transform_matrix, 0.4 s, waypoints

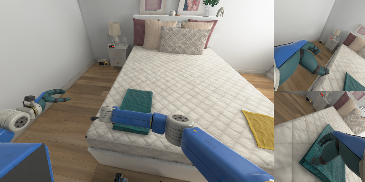R 502 218 67, 0 0 -100, 100 4 0, 59, tips 15 10 124, 21 84 125, 4 84 125. L 478 479 271, 74 -52 -43, -58 -82 0, 70, tips 15 -5 124, 21 -89 126, 4 -90 125. Base. Head 9 41. Camera 135 16 665, 74 11 -66, 15 -99 0
right matrix: -0.035 0.999 0.001 0.502 0.999 0.035 -0.004 0.218 -0.004 0.001 -1.000 0.067; gripper: 0.059; thumb: 0.015 0.010 0.124; index: 0.021 0.084 0.125; middle: 0.004 0.084 0.125
left matrix: 0.349 -0.577 0.739 0.478 -0.247 -0.817 -0.521 0.479 0.904 -0.001 -0.427 0.271; gripper: 0.070; thumb: 0.015 -0.005 0.124; index: 0.021 -0.089 0.126; middle: 0.004 -0.090 0.125
base: 0.000 0.000 0.000
head: 0.150 0.722

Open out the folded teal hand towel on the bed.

right matrix: -0.035 0.999 0.001 0.502 0.999 0.035 -0.004 0.216 -0.004 0.001 -1.000 0.031; gripper: 0.060; index: 0.021 0.085 0.125
left matrix: 0.349 -0.577 0.739 0.478 -0.247 -0.817 -0.521 0.479 0.904 0.000 -0.427 0.271; middle: 0.004 -0.089 0.125
